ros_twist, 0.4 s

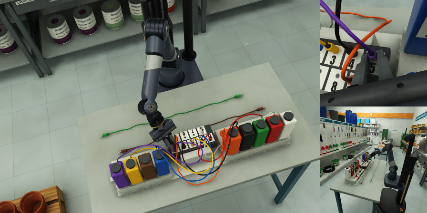R 581 -129 111, 64 29 -71, 42 -91 1, 15. Base. Camera 1222 -237 1443, -55 7 -83, 27 96 -10

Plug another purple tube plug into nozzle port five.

twist: {linear: {x: 0.000, y: 0.000, z: -0.005}, angular: {x: 0.00, y: 0.01, z: 0.00}}
gripper: {position: 0.030}
cmd_vel: {linear: {x: 0.000, y: 0.000}, angular: {z: 0.000}}
